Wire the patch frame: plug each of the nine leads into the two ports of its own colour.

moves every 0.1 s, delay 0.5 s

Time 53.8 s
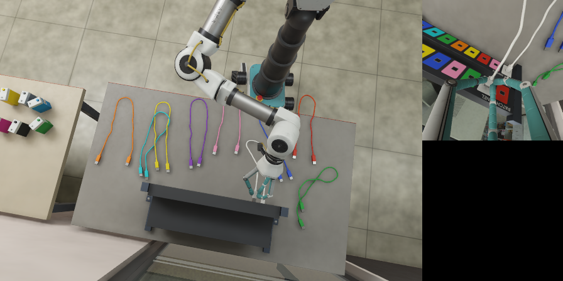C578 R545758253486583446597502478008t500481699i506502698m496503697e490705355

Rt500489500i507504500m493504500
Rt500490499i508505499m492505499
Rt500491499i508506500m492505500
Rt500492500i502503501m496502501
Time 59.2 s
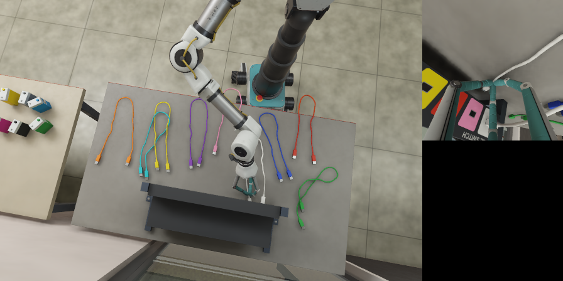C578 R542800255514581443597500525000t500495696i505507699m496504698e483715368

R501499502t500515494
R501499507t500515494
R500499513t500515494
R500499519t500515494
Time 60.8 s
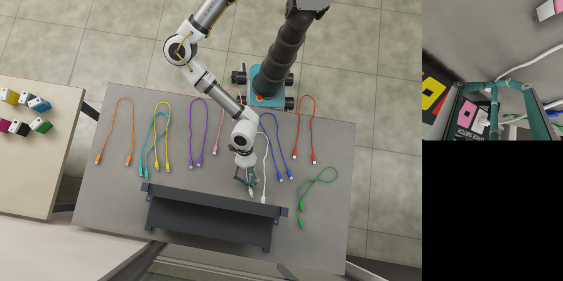C578 R541800264514581443597500525002t500501695i505510699m496508698e478715375

Rt500487502i504498502
Rt500486501i505498502
Rt500491501i506499503
Ri506501502
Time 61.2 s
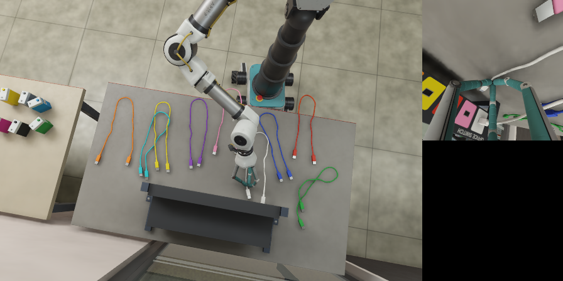C578 R541800264514581443597500525005t500489698i506505699m493504699e478715375

Ri506502501
Rt500499500i506504501
Ri506504501
Ri506505501
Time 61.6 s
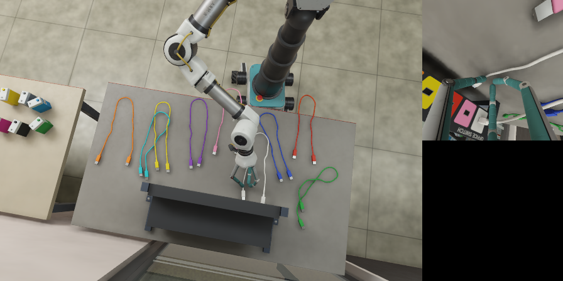C578 R542800264514581443597500525016t500473699i507503700m493504699e478715375

hold
hold
R501492502i504502502
R501484501500501500500i503500503
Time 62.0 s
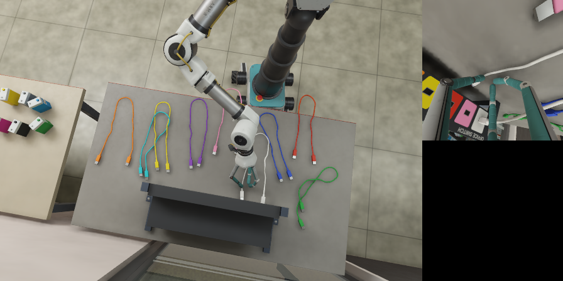C578 R541800264514581443597500525018t500472699i508504699m493504699e478715375

R500478496499506500500i501498502
R499478491499512501500i497497500
R498482485499517501500i496498498
R497488481500519502500
R495496481500518502500
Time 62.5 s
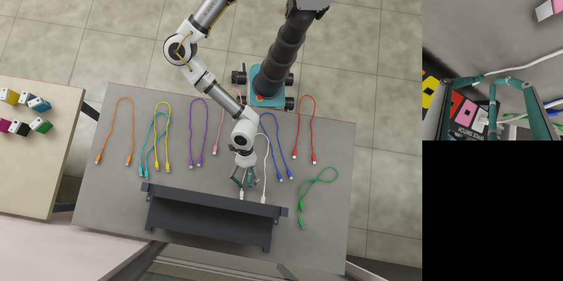C578 R541798265514581443597500525021t500471699i512507701m493504699e477714375

R497502484500514502500
R498504491
R499502496
hold
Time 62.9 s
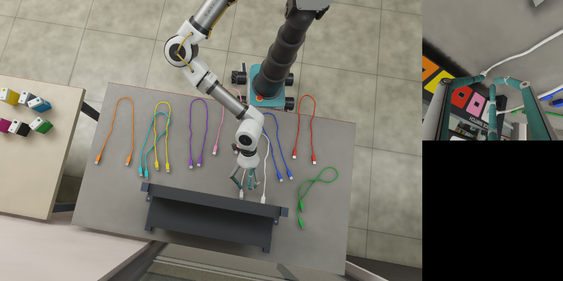C578 R540793260504581441600501509018t500471699i508504700m493504699e480715372

hold
hold
R500506499500502500500
R499513498
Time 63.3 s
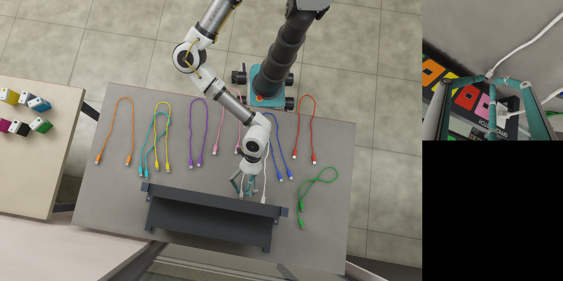C578 R538794256496581441600503497018t500471699i508504700m493504699e486718369

R498518498499503500500
R498517498
R499511500
hold
R501500501500500500500
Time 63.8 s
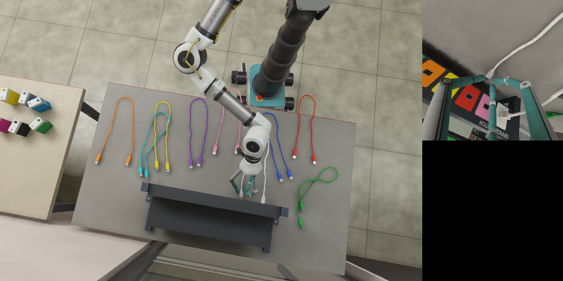C578 R538795256495581441600503496018t500471699i508504700m493504699e487719369

Ri502501501
Ri503502501
Ri504502502
Rt500510501i502501501m507496497
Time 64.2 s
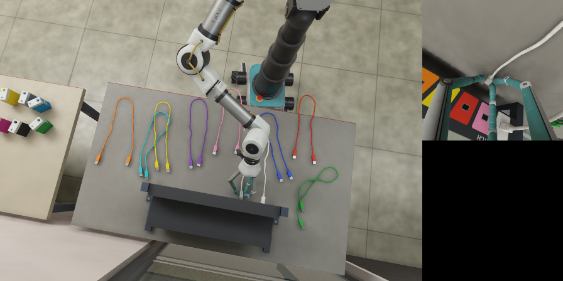C578 R537800255494580441600503494017t500471699i507504699m493504699e488721369

Rt500518496i493496497
R501500501t500519495i489493494
Rt500519494i487492494m506495497
Rt500519494i486489493m510490495
Ri487486492m513487492
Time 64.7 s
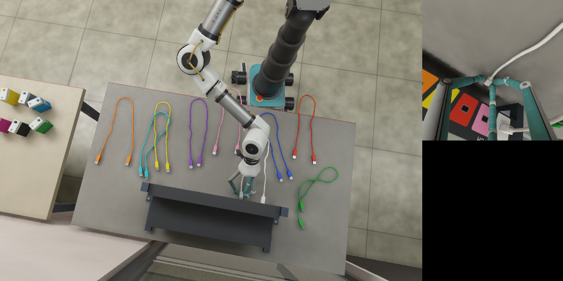C578 R537800255494581441600503494014t500474700i507504699m494503698e488721369

Ri488484493m512485493
Ri489482492m512484492
Ri490481492m511483492
hold
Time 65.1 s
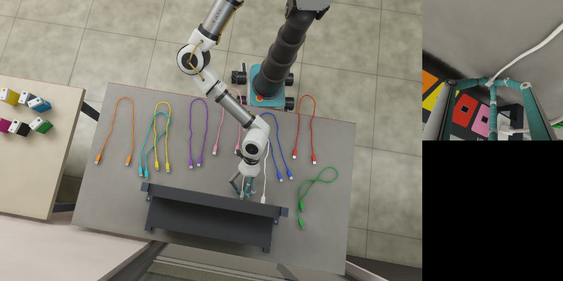C578 R537800255494581441600503494008t500483698i504506698m495505698e488721369

hold
R502492507
R503485515
R505479528
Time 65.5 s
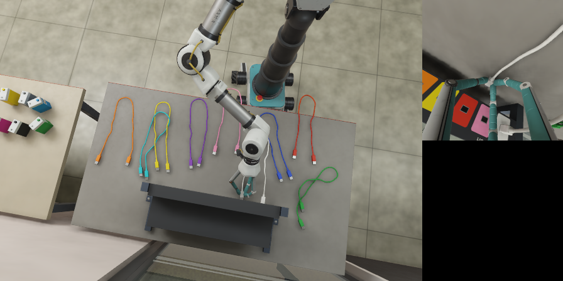C578 R537800255494581441600503494007t500481699i505503698m496503697e488721369

R508475536e479492514
R511464531500502500500
R514451519500503500500
R515439504500505500500
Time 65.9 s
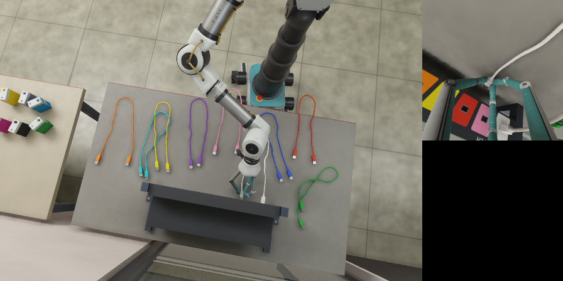C578 R537799256494581441600503494007t500481699i505503698m496503697e487721370

R516433495500506500500
R516431491500506500500
R515434489500506500500
R511448486
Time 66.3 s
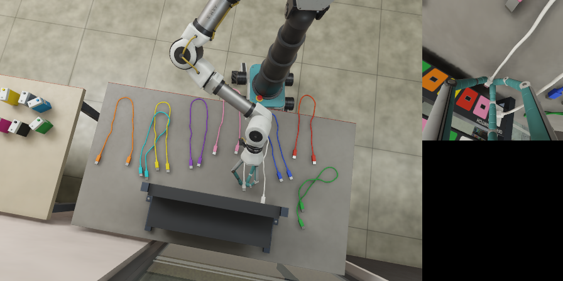C578 R540788266494580441600502493007t500481699i505502698m496503697e482718373

R507464483500503501500
R504480486
hold
hold
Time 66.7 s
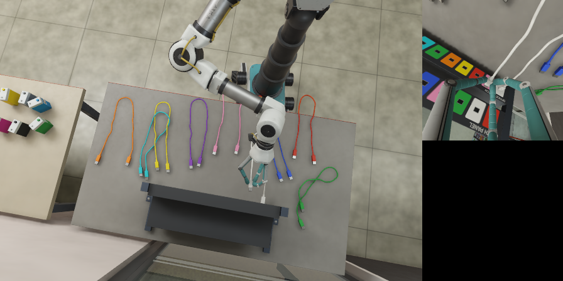C578 R544767264490580441599502486007t500481699i505502698m496503697e484713366

hold
hold
hold
R500499495502502499500
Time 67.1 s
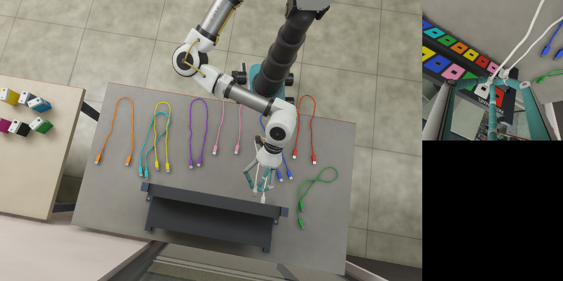C578 R545758259488580442599503484007t500481699i505502698m496503697e487711361

R500498490504503499500
R500497487504503499500
R500498488504502499500
R500499491
R499498493
